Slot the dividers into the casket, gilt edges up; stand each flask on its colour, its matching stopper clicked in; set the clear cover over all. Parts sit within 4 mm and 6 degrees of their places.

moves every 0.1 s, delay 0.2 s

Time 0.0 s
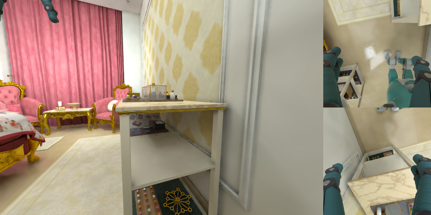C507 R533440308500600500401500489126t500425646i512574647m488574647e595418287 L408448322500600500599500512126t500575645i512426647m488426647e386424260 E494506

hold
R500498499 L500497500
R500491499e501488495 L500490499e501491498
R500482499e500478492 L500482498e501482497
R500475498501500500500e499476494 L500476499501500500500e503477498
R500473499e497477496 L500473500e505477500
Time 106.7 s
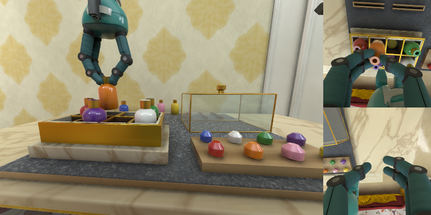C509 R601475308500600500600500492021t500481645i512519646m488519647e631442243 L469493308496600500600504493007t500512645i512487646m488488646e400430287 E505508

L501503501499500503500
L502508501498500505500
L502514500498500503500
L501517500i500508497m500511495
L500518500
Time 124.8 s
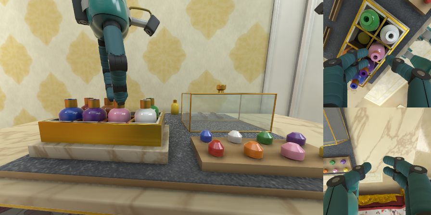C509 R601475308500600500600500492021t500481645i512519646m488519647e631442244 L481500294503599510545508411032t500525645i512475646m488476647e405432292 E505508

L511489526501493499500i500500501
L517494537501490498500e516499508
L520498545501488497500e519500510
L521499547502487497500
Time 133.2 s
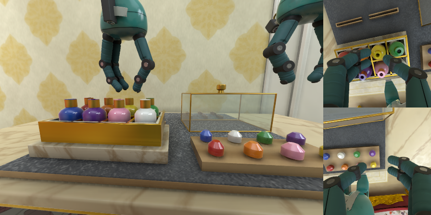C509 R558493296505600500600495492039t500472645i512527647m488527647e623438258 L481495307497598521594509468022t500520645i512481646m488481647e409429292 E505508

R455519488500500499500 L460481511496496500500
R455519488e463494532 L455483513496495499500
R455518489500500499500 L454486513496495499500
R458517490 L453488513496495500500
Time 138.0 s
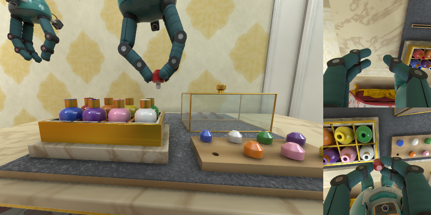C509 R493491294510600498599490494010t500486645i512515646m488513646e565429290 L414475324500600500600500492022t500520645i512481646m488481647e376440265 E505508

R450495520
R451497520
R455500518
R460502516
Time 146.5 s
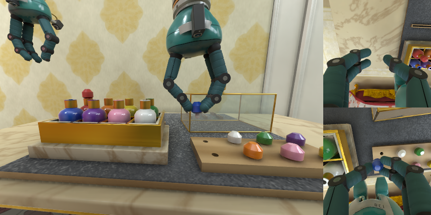C509 R512503297508600499599492493011t500484644i512514646m488511646e583436290 L414476324500600500600500492022t500520645i512481646m488481647e375440265 E505508

R454479502501500499500t500523489m500481491e454487501
R451482502t500523488i500478490e451489499
R450486501t500524488e451494498
R449489501i500477489m500480490e451498496
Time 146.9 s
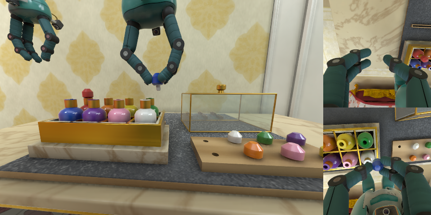C509 R493492297509600499599491493010t500484644i512513646m488510645e566430291 L414476324500600500600500492022t500520645i512481646m488481647e375440265 E505508

R449493502t500527485i500475487m500478488e450502494
R450496502t500528484i500474487m500477488e450504491
R453499501
R459502501501500501500
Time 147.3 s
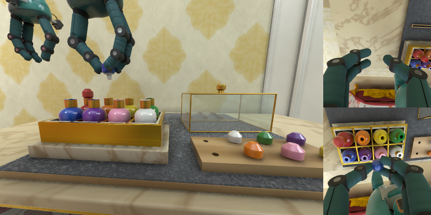C509 R470487297509600499599491493010t500484644i512513646m488510645e543429289 L414476324500600500600500492022t500520645i512481646m488481647e376440265 E505508

R472505501
R485506501
R494504501
hold
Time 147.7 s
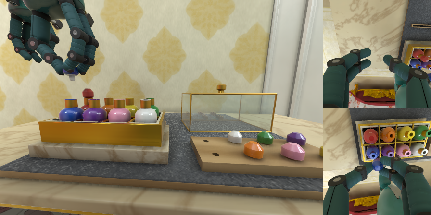C509 R455489297509600499599491493010t500485644i512513646m488510645e525432284 L414475324500600500600500492022t500520645i512481646m488481647e376440265 E505508

hold
hold
R501512501500500501500
R502522501500500502500
R502519499
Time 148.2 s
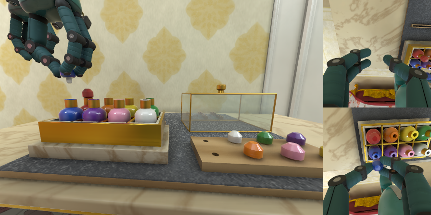C509 R454490297508600500599492493010t500485644i512513646m488510645e524433284 L414475324500600500600500492022t500520645i512481646m488481647e376440265 E505508

R500511497500500501500
R499506498
R500505499t500528485i500473486
hold
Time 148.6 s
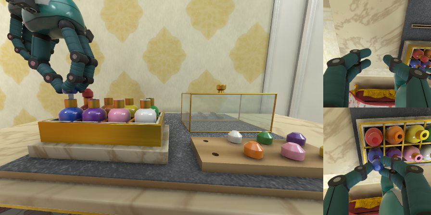C509 R454497297506600500600494493010t500485644i512513646m488510645e526436287 L414475324500600500600500492022t500520645i512481646m488481647e375440265 E505508

hold
hold
R500505500
R500510501
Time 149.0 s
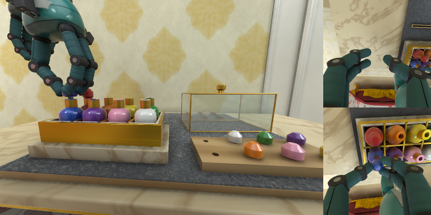C509 R454498297506600500600494493010t500485644i512513646m488510645e526437287 L414475324500600500600500492022t500520645i512481646m488481647e375440265 E505508

R500511500
R501512500
R501512500t500528484i500475488
R501511501
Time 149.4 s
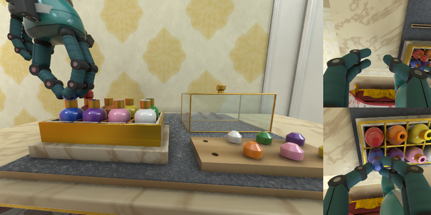C509 R454500297505600500600495493009t500485643i512513646m488510645e526437287 L414475324500600500600500492022t500520645i512481646m488481647e375441265 E505508

R501506501
R501500500
R500497500
R500495500
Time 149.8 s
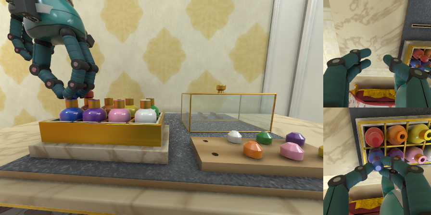C509 R454499297506600500600494493009t500485643i512514646m488510645e526437287 L414476324500600500600500492022t500520645i512481646m488481647e375440265 E505508

R500495500
R500497500
hold
hold
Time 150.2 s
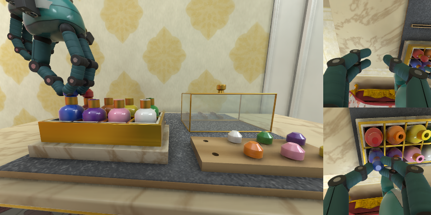C509 R454498297506600500600494493010t500485643i512514646m488510646e526437287 L414475324500600500600500492022t500520645i512481646m488481647e375440265 E505508

R499500499502500500500
R498500498504500501500
L500500500
hold
hold
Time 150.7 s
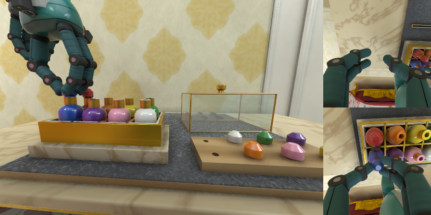C509 R454498296505600503600495493010t500485643i512514646m488510646e526436287 L414475324500600500600500492022t500520645i512481646m488481647e376440265 E505508

R500503501t500515494i500486495m500488495
R500505501t500500499i500499500m500499500
Rt500499500i500501500m500501500
Rt500498500i500503500m500502500
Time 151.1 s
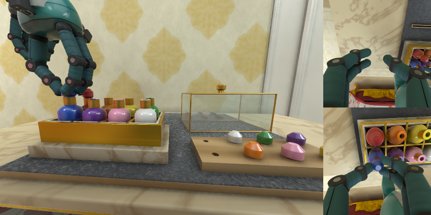C509 R454498296505600503600495493010t500485643i512514646m488511646e526436287 L414475324500600500600500492022t500520645i512481646m488481647e376440265 E505508

Rt500498500i500503500m500503500
Rt500491501i500510500m500512500
Rt500487501i500512499m500517500
R500499500t500491501i500509499m500513500
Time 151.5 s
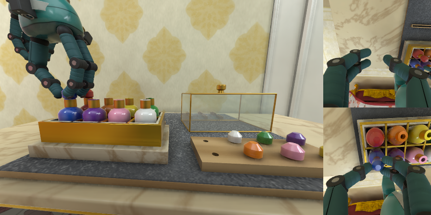C509 R454499297505600503600495493016t500482643i512517647m488513646e526436287 L414475324500600500600500492022t500520645i512481646m488481647e376440265 E505508

R500494500t500496501i500504500m500506500
R500488500
R501482500
R502478500
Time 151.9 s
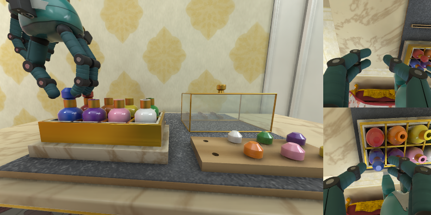C509 R454498296505600503600495493039t500471645i512528646m488528646e526436287 L414475324500600500600500492022t500520645i512481646m488481647e376440265 E505508

R510481499
R521487499
R534492499e534488506
R544497499499500499500e543489507
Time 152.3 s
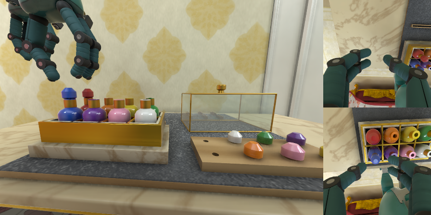C509 R456490296505600503600495493039t500471645i512528647m488528646e528432286 L414475324500600500600500492022t500520645i512481646m488481647e376440265 E505508

R549502498
R550505498
R551507498498500499500
R550509498
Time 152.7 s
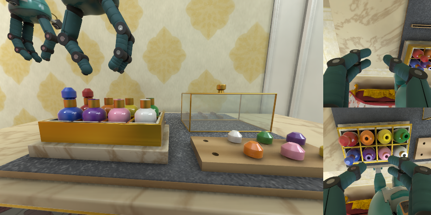C509 R474488296505600503600495493039t500471645i512528647m488528646e546428289 L414475324500600500600500492022t500520645i512481646m488481647e375440265 E505508

R549511498
R548512498499500499500e545503495
R548514498
R547515498498500499500
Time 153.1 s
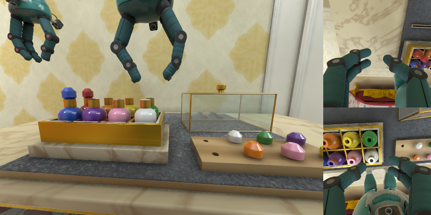C509 R496492296506600502600495493039t500471645i512528647m488528646e568429290 L414475324500600500600500492022t500520645i512481646m488481647e375440265 E505508

R547518498
R545520498
R539522498499500500500
R530522498e526510489
